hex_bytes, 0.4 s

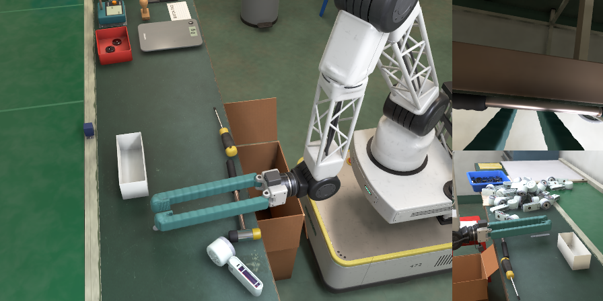R -147 970 682, -96 -3 -28, 28 0 -96, 25. Camera 1034, 0 74 67, 100 -1 0

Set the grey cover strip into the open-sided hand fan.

7977EB7EE746A717DEDE4
